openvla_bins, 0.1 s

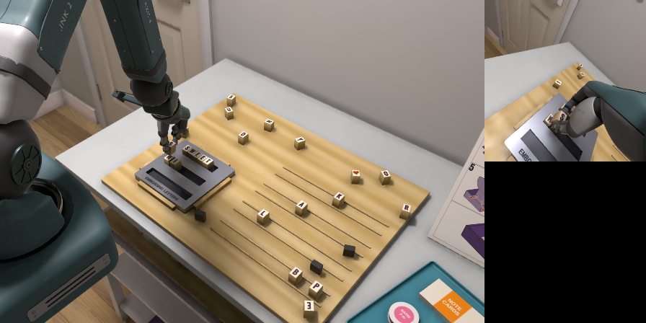R -168 -42 1131, -19 77 61, 50 -46 74, 8, tips 15 31 125, 15 64 126, 6 44 69. Base. Camera 1627, -1 -74 -68

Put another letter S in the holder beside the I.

133 132 127 127 131 136 0 128 128 128 128 128 128 128 128 128 128 128 128
